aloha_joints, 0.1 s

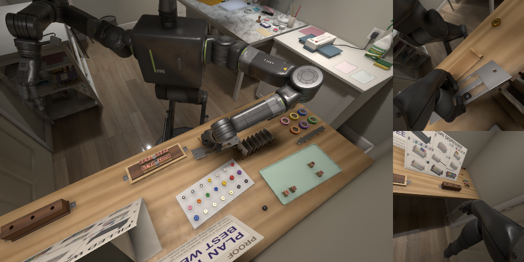R joints 57 114 -34 131 98 -64 29, 317 -400 241, 0 0 -100, 100 0 0, 96, tips 15 -12 123, 21 106 124, 4 106 125, -13 107 122, -28 104 102. L joints 99 60 -115 120 108 -73 -95, 300 239 5, 18 13 -98, 84 50 22, 6, tips 17 -31 106, 18 -62 107, 6 -43 74, -10 -40 66, -21 -39 59. Torso joints 278. Base. Camera 721 218 694, -58 -9 -81, -15 99 0
[1.720, 1.040, -2.001, 2.100, 1.881, -1.274, -1.658, 0.07, 0.017, -0.031, 0.106, 0.018, -0.062, 0.107, 0.006, -0.043, 0.074, -0.010, -0.040, 0.066, -0.021, -0.039, 0.059, 0.991, 1.983, -0.591, 2.285, 1.714, -1.119, 0.501, 1.00, 0.015, -0.012, 0.123, 0.021, 0.106, 0.124, 0.004, 0.106, 0.125, -0.013, 0.107, 0.122, -0.028, 0.104, 0.102, 0.278, 0.000, 0.000, 0.000]

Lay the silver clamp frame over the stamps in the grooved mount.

[1.714, 1.039, -2.003, 2.095, 1.875, -1.269, -1.663, 0.07, 0.017, -0.031, 0.106, 0.018, -0.063, 0.107, 0.006, -0.043, 0.075, -0.010, -0.040, 0.066, -0.021, -0.039, 0.059, 0.989, 1.981, -0.588, 2.285, 1.714, -1.121, 0.502, 1.00, 0.015, -0.012, 0.123, 0.021, 0.106, 0.124, 0.004, 0.106, 0.125, -0.013, 0.107, 0.122, -0.028, 0.104, 0.102, 0.278, 0.000, 0.000, 0.000]
